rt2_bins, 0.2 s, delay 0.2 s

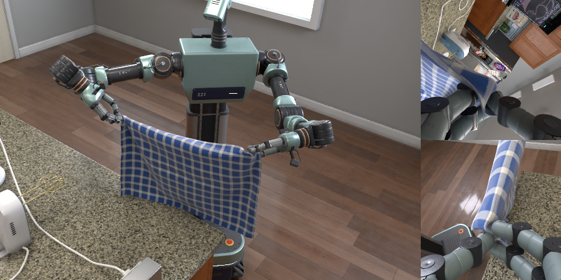R 434 -420 1265, 17 69 -70, 92 -36 -13, 0, tips 0 -5 144, 12 9 145, -12 5 148. L 709 -9 1292, 14 -98 -13, 64 -1 77, 0, tips 0 4 146, 12 -5 148, -12 -3 147. Camera 1742 -362 2061, -81 17 -56, 17 98 6

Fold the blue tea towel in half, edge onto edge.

0 122 138 136 143 135 133 255 128 128 128 128 128 128 128 128 128 123 138 134 125 131 121 255 128 128 128 128 128 128 128 128 128
